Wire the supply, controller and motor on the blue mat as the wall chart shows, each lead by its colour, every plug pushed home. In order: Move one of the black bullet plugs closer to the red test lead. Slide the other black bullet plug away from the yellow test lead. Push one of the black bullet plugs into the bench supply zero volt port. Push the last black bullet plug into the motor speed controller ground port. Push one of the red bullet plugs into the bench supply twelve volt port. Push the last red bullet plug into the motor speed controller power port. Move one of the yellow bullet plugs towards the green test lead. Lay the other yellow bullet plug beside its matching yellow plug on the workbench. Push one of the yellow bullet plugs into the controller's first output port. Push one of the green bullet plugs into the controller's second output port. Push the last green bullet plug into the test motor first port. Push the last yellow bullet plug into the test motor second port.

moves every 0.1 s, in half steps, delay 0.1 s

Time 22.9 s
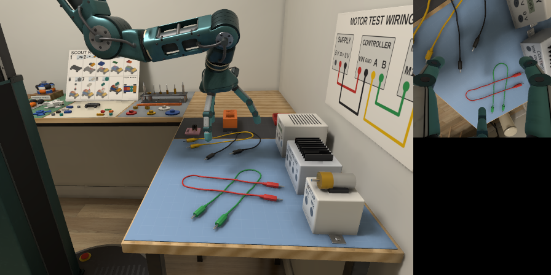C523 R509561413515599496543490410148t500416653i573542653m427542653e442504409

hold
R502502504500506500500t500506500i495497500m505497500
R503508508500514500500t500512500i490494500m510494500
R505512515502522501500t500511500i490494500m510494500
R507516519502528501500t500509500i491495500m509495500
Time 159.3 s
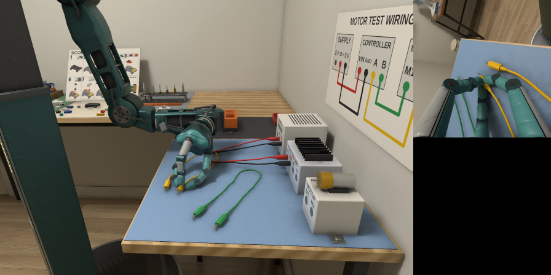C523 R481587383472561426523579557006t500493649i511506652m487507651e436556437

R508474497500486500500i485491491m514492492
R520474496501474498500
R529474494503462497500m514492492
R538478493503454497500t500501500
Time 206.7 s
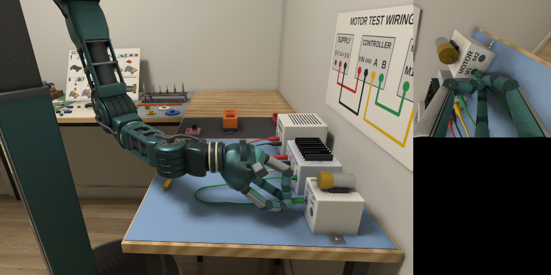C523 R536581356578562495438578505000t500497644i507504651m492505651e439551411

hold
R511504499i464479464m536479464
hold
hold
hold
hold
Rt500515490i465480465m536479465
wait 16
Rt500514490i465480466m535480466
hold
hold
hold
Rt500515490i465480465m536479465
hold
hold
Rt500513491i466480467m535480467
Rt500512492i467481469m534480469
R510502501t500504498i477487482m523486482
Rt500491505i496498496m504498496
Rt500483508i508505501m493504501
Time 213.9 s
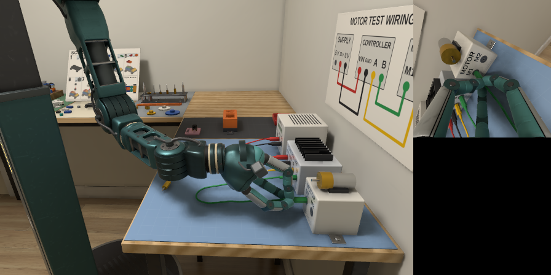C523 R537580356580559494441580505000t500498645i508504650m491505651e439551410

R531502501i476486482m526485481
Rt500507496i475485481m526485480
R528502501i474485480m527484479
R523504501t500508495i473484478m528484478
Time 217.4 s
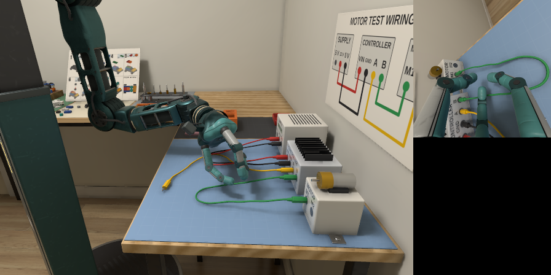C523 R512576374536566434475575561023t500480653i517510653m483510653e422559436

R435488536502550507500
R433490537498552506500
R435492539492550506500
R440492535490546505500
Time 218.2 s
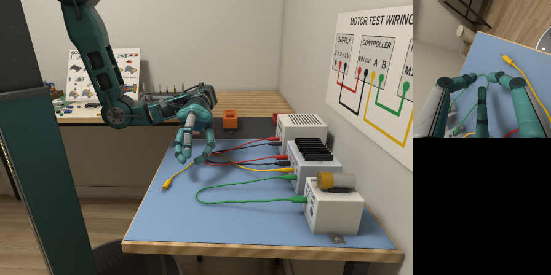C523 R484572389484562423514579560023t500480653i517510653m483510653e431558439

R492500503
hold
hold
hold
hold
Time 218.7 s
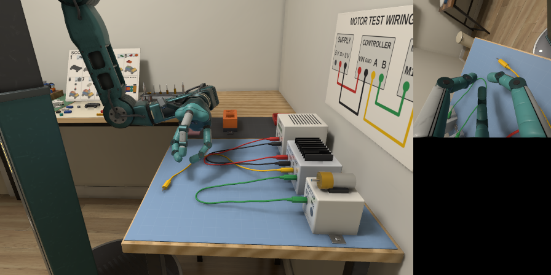C523 R483572389481561423515579559023t500480653i517510653m483510653e431557439

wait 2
R480510496
R458522490501500498500
R450536488
R452544488500502500500
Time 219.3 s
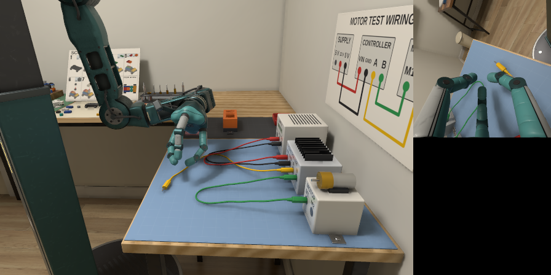C523 R478575388481562423515579560023t500480653i517510653m483510653e424558438

R465546491
R483542496
R493532499
R497522500t500504500i497498500m503498500
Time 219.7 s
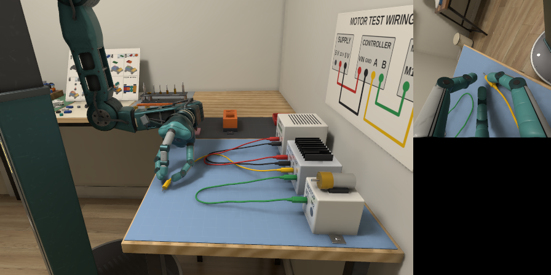C523 R471585386480561423515579559023t500480653i517510653m483510653e419559438

R500512500t500506500i495497500m505497500
R500506500t500506500
R500506500t500505500i495497500m505497500
Rt500502498i497498498m503498498
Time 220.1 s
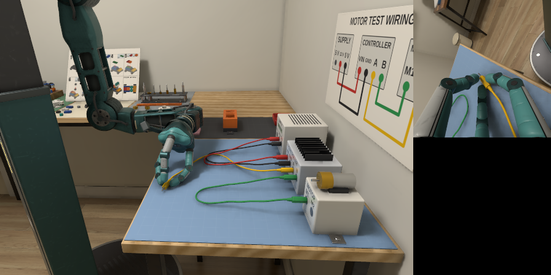C523 R471587386480561423515579559013t500486653i513508653m487508653e420559438

Rt500504497i493496496m507496496
R501506498t500506496i490494494m510494494
hold
hold
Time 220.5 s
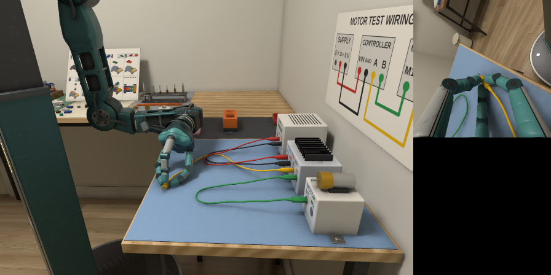C523 R471587386480561423515579559008t500490650i512507652m488507652e420559438

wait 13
R501502498
R501492498t500503498i487492492m513492492
R505478497501498498500t500504498i485492491m515492491
R517466486501490498500t500504498
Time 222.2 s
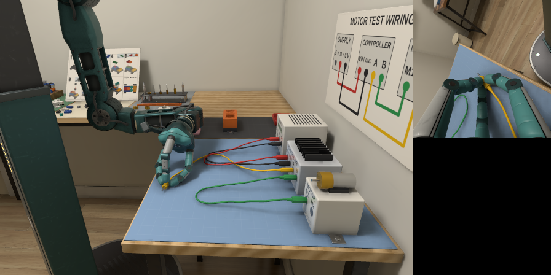C523 R471587386480561424515579559005t500494648i512507652m488507652e420559438

R532464475501480498500
R551470462503470497500
R566476449503460497500
R577488442503454497500
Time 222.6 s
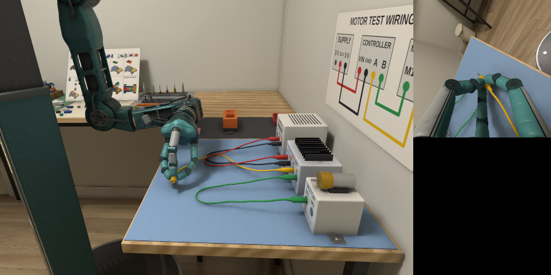C523 R478580381492563423508578563003t500497647i512507652m489507651e419559437

R581498440502450494500
R579506439500448494500
R577510442497448495500
R574512445495448493500
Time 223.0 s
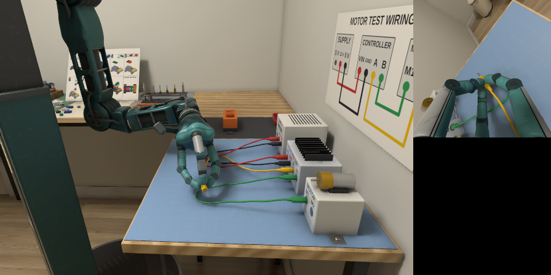C523 R496579368520564426487576563003t500497647i512507652m489507651e418559437

R571508445495448493500
R566506449494448495500
R558504455494452495500
R540504469495464496500
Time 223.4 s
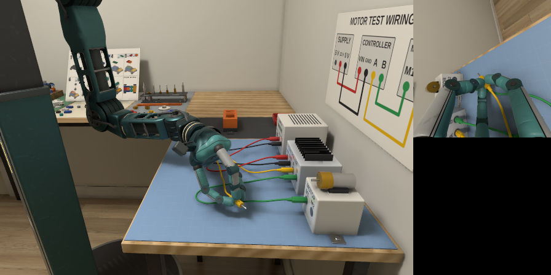C523 R514580355552560439466580550003t500497647i512507652m489507651e423558433

R524500481497476497500
R516494488497482497500
R515496489498482499500
R513506488502484501500
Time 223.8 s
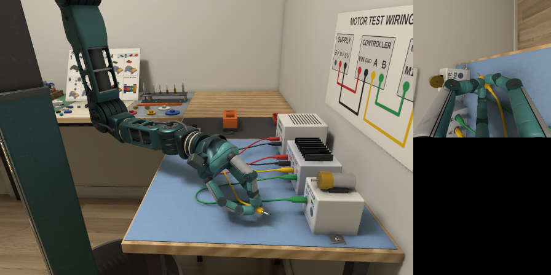C523 R520580351563558448459582541003t500497647i512507652m489507651e426558430

R513504488502484501500
R520498483502474501500i485491491m515491491
R528498477503460503500
R528498477506452502500
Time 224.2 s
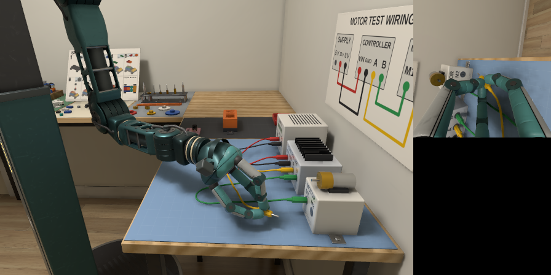C523 R523581349569559458453581536003t500497647i512507652m489507651e428557426

R523498483507450504500
R521496491509456502500
R521496500507462501500
R519496506506470500500
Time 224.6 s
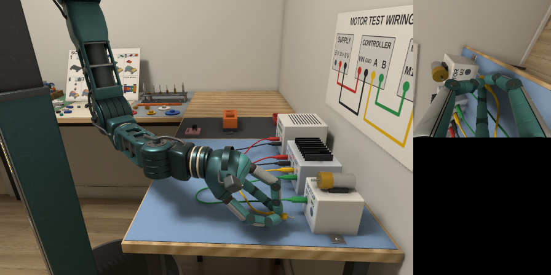C523 R530580346578561490441578520003t500497647i512507652m489507651e437551408

R515496507506480500500
R509498505503488500500
R503498503
hold
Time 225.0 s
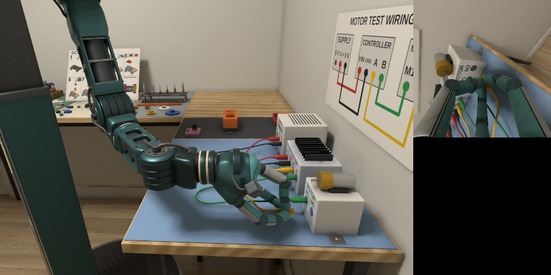C523 R533580348579561502439578514003t500497647i512507652m489507651e440548403

hold
hold
hold
hold
R510502498502500501500t500503499i483490490m517490490
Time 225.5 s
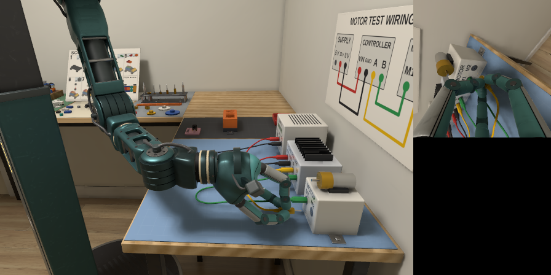C523 R533579348579561502439578514003t500497647i512507652m489507651e440548403

R518502497t500504498i481489488m518489488
R520500499t500504498m519489488
R516500500499502502500
R511500499
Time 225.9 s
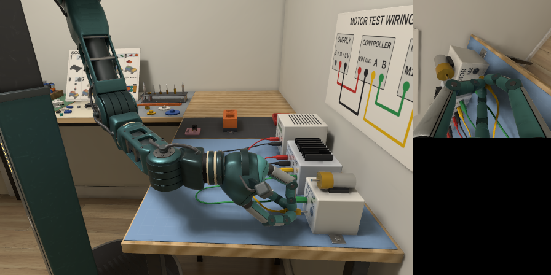C523 R536580347578562502438577514002t500498647i511507651m489506651e442547402

R511500499500500500500
R511498499
R510498498
R510500498
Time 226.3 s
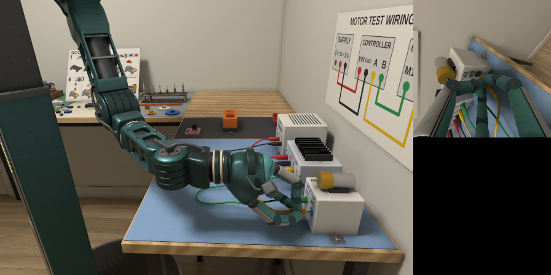C523 R538580347578562502438577514001t500499646i511507651m489506651e443546401

R510500501i481489488
R510500501
hold
R506500500
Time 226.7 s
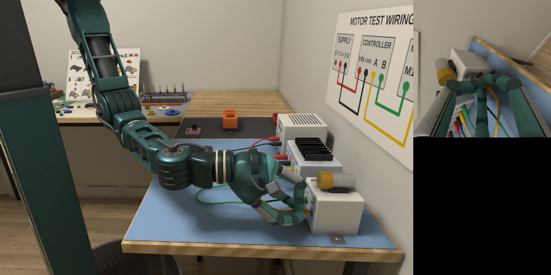C523 R539580347578562502438577514001t500499646i511507651m489506651e444545400

hold
R506500500
Ri480490488
Rt500502499i480490488m520490488
Ri480490488m520490488
Ri485492491m515492491
R503500500t500501500i495497498m505497498
R500502500t500499500i501500500m499500500
R499502502t500498500
R497502500t500498500i501501500m499501500
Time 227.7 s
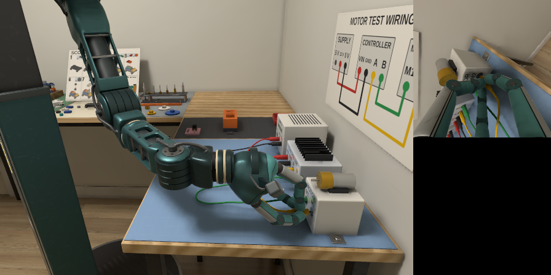C523 R539580347578562502438577514003t500498647i512507652m488507652e444545400

R492504501t500497500i501501499m498501499
R485506503500500497500i502501499
R482508503
R482508503500500497500
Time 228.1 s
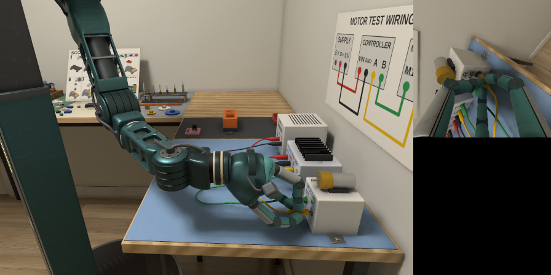C523 R537580347579561502439578514008t500495647i514508651m486508651e442546401

R489504501500500497500i499500501m498501501
R496502502m499500501
Ri499499500
Rt500490505i499499500m500500501
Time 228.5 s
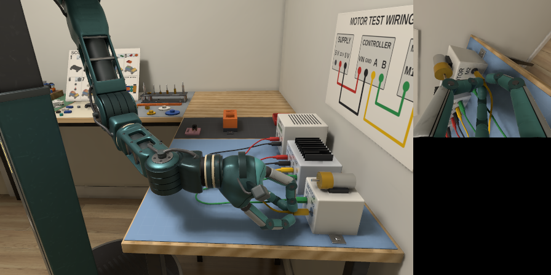C523 R535581348580560502440579514010t500494647i515508652m486508651e441547402

Ri496498500m502499501
Rt500491505i497498501m503498501
Ri497498501
Rt500502499i497498498m504498498
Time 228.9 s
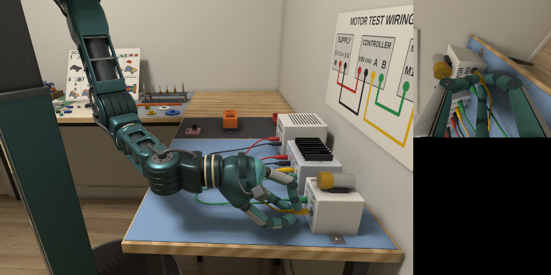C523 R535581348580560502440579514012t500484652i512507653m488507653e441547402

Rt500515493i483490489m517490489
Rt500505500i499499500m502499500
Rt500505498i492496496m508495496
Rt500517490i477487483m523486483
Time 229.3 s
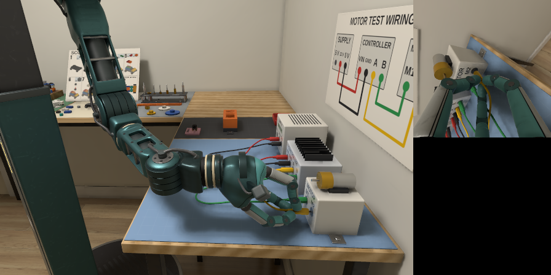C523 R535581348580560502440579514007t500488652i509505652m490506652e441547402

Rt500529480i464479467m536479467
Rt500525484i468481472m533481472
Rt500522486i469482474m531482474
Rt500515490i471483476m529483476
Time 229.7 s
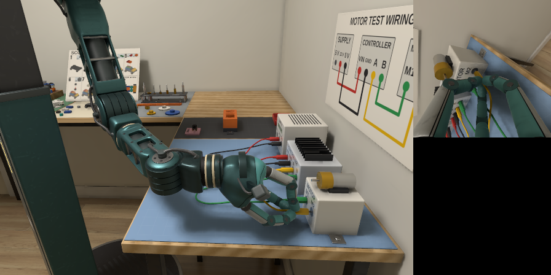C523 R535581347580560502441579514000t500496647i508504651m492505651e441547402

Rt500512493i473484478m527484479
Rt500510494i475486480m525486481
R506500500t500508495i476486482m523486483
R510498501t500508496i478487484m522487484
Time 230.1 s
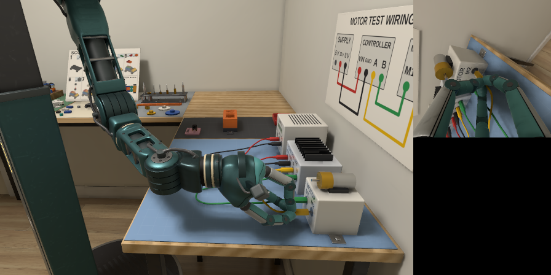C523 R535581347580560502440579514000t500496647i508505652m492505652e441547402

R516496500t500506497i479488485m521488486
R521496500i480488486m520488486
R524498500t500505497i481489487m519489487
R524498500t500504498i482490488m517490489
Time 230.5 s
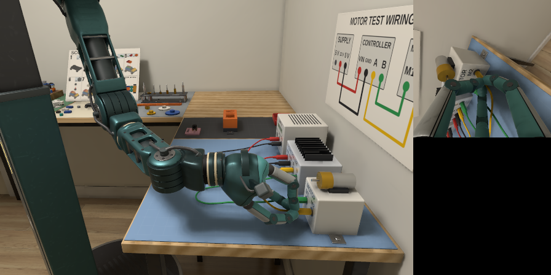C523 R537580347580560502440579514000t500496647i508505652m491505652e442546401

R524496500t500501499i485492491m514492491
R528496498t500497502i491495495m509495495
Rt500496503i493496497m507496497
R527496499
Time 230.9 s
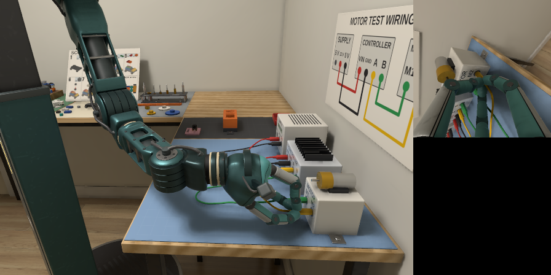C523 R537580347579561502440578515000t500495648i508505652m491505651e443546401

R521498500
R514500502t500499500
R509502502
R506504502
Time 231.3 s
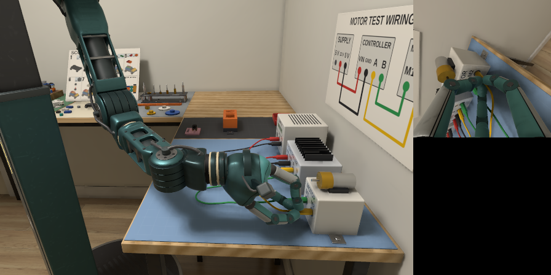C523 R537580347580561502440579514002t500492650i508505652m491505652e443546401

R506504502
R506504502
hold
R506504502
hold
R503504503t500498501i496498498m504498498
R502504501t500494502i502501499m498501499
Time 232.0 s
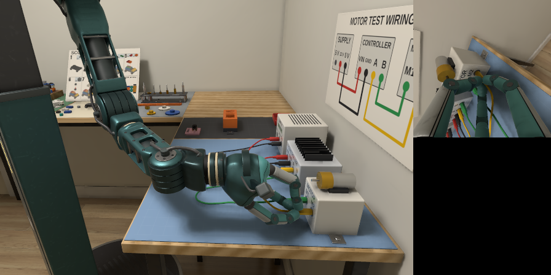C523 R537580347580560502440579514002t500492650i508505652m491505652e442546401

R499504502t500491502i506504500m494503500
R496502502i507504500m494504500
R490490502500502500500i507504501m494503501
R482476503t500497501
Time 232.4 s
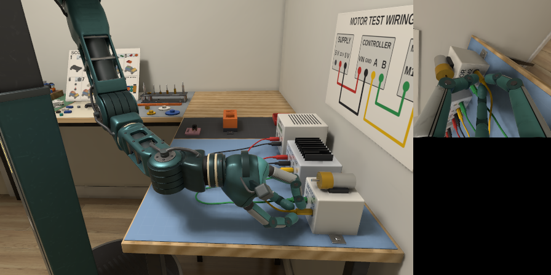C523 R536580347580560502440579514016t500483652i514508652m486508652e442547401

R475468505500504500500t500493500i506504500m493504500
R471464509499506502500t500488500i510506500m490506500
R465462525496508505500t500486500i511507500m488507500
R461464545493512508500
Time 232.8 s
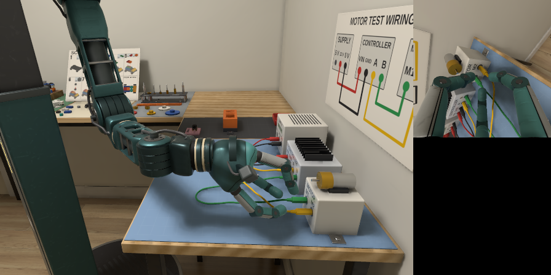C523 R530573349579561498440578516035t500474652i522513652m478513652e438550406

R465470571495514509500
R471476589495516509500
R473480593493516508500
R474482588493514505500
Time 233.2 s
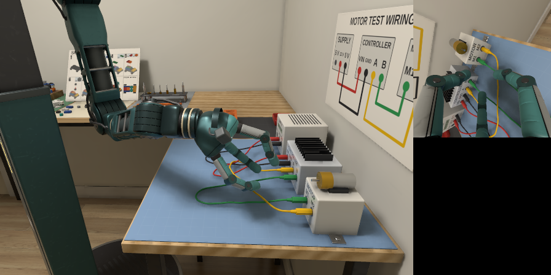C523 R522567367573566485436575520050t500467653i529516653m471517652e426558427

R474486578495512503500
R479488567496510502500
R482492551497506503500
R487494536499504502500
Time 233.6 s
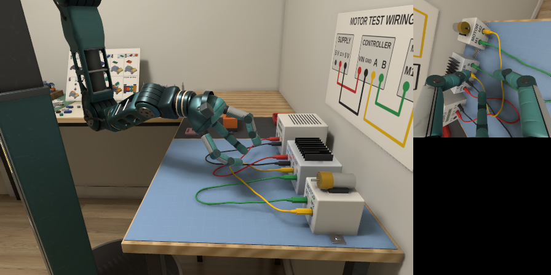C523 R517564382570567477436574522050t500467653i529516653m471517652e416559438

R494498519
R498500506
R500500500500500500500
hold
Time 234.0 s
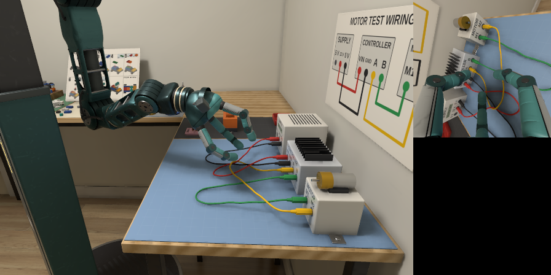C523 R516564384570567476437574522050t500467653i529516653m471517652e414559439

hold
hold
hold
hold
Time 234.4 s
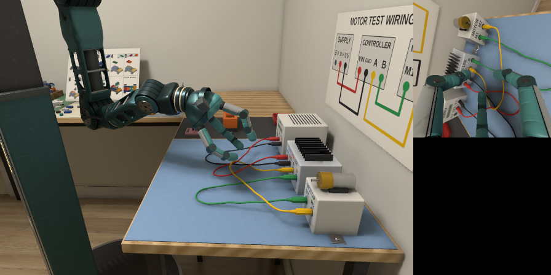C523 R516564384570567476437574522050t500467653i529516653m471517652e414559439

hold
hold
